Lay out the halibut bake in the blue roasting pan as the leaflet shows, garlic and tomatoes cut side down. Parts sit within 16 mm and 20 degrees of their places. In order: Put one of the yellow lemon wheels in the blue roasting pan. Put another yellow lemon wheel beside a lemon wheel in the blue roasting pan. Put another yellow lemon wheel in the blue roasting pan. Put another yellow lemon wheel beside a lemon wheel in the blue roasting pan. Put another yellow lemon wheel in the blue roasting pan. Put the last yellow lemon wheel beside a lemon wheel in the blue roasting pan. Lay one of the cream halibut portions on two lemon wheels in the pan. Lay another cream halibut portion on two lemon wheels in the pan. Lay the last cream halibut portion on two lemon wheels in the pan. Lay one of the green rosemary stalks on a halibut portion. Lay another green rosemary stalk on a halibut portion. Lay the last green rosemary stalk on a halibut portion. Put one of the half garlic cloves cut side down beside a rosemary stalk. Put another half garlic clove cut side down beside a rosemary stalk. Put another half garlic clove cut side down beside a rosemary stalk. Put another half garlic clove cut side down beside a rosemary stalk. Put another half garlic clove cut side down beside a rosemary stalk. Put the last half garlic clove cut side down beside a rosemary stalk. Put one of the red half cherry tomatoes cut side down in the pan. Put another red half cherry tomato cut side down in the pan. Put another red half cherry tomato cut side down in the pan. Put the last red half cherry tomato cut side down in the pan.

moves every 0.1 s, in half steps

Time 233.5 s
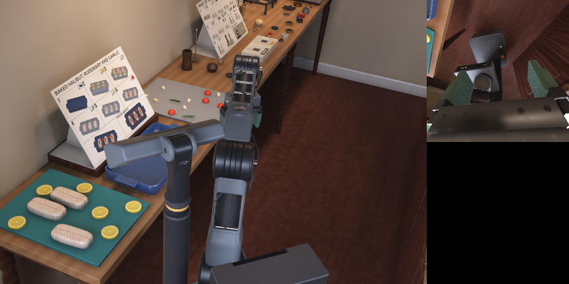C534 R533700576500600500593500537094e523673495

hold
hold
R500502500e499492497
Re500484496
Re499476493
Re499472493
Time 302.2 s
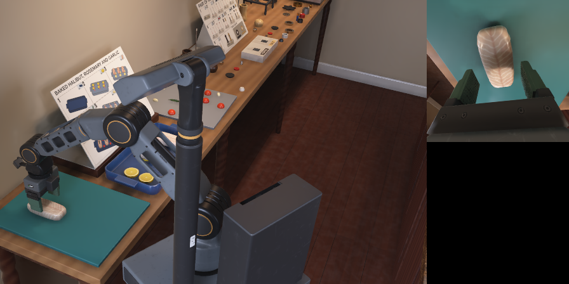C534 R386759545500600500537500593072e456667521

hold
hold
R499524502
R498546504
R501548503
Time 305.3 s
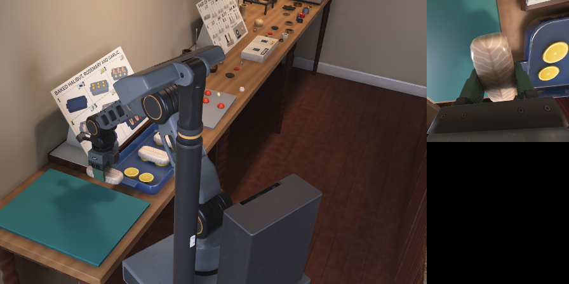C534 R429753577500600500539500592050e480654529

R582500583
R581504585501502498500
R577520583
R569536577500502500500
R548554553500502500500
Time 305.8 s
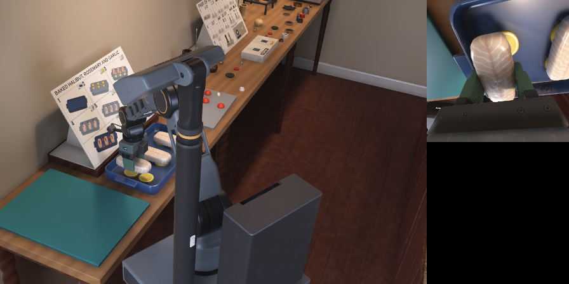C534 R449758597499600500541501591050e486656538

R524564528
R507552508
R502534501500500500516
R500514500
hold
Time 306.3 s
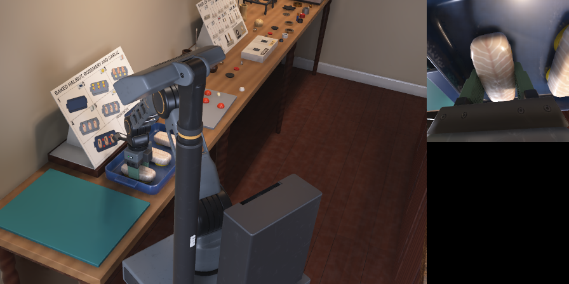C534 R451768598500600500541500591050e484661545

hold
hold
hold
hold
hold
R500474500
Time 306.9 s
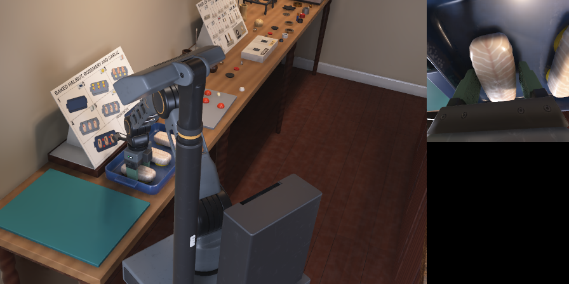C534 R451767598500600500541501591066e484661545

R501446498500500500468
R501418494500506500500
R499408484500510500500
R499412462500514500500
R502426436500518500500
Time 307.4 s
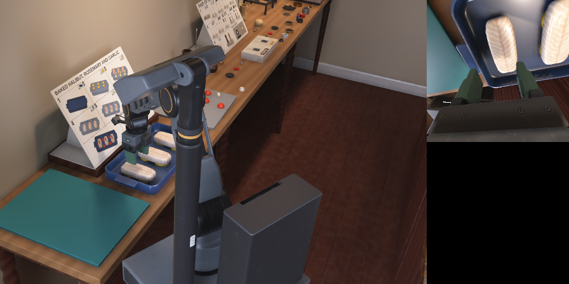C534 R451746593499600500548500588055e489653534

R503442417500520500500
R502454405498518499500
R502464401498518499500
R503470399498520499500
R503472399498520499500
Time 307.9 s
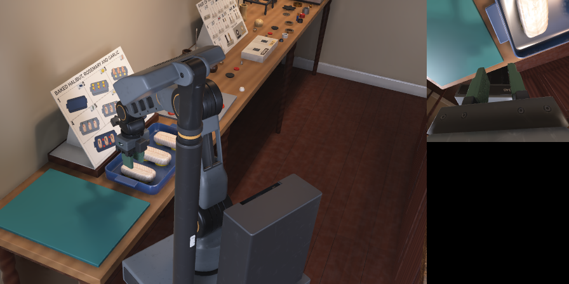C534 R451735568500600500563500578034e499645514

R503474399498518499500
R503474399500518500500
R503474399500518500500
R502476410498518499500
R501482425498514499500
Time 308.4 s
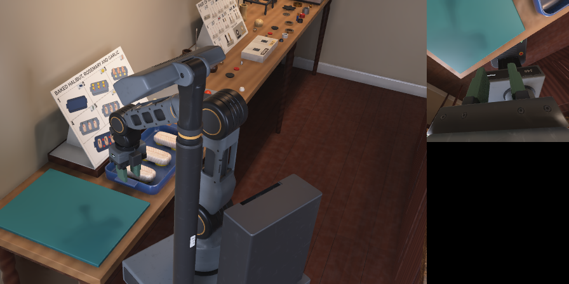C534 R451729543500600501574499567034e514644500

R502490456497508501500
hold
hold
R497502501
hold
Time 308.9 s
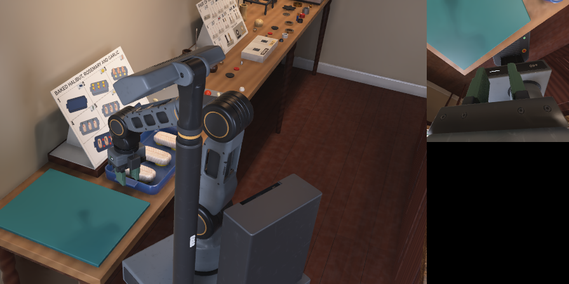C534 R451728539500600500576500565034e517644498

R500500500 B499500494
B497500482
B494500466
R502500501 B492500453
B491501442
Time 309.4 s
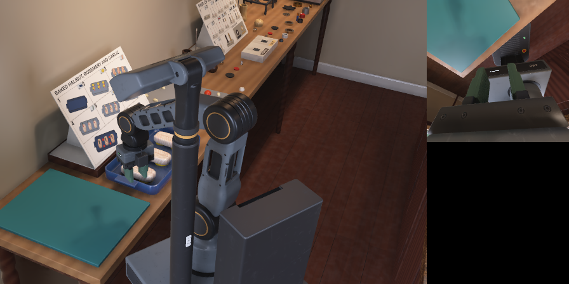C534 R458728544500600500582500557034e519644496

B489501433
B488501427
B487501424
R502500501500502500500 B487501421
B487501421
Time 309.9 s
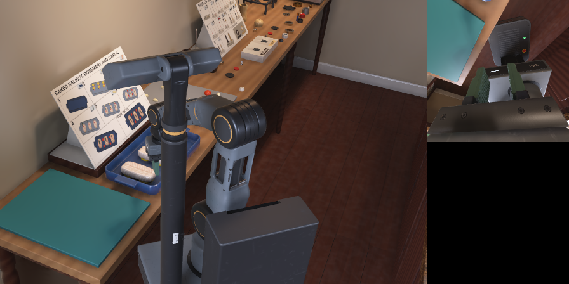C534 R479728553500600500595500532034e524644491

R500500500 B487501425
B488501432
B490501441
B492501451
B494500463
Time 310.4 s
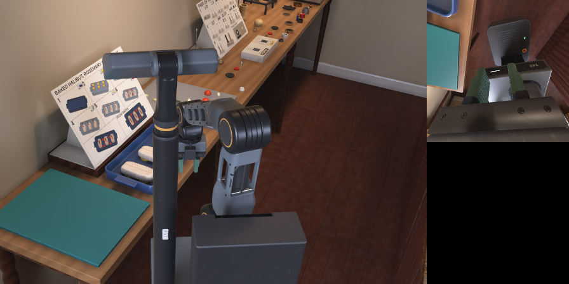C534 R496728556500600500599500511034e527644485

B496500477
B498500490
R498500499500498500500 B503500494
B509500488
B516500478
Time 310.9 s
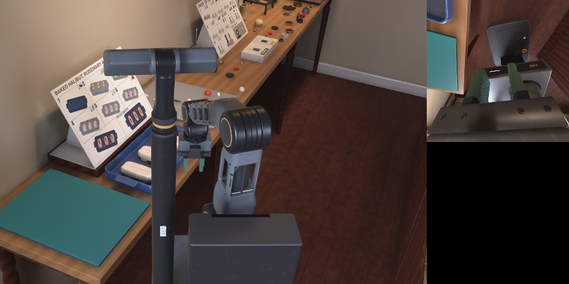C534 R500728559500600500600500507034e527644485

B523499468
R501500503 B529499459
B535499451
B541498444
R502500501 B547497436
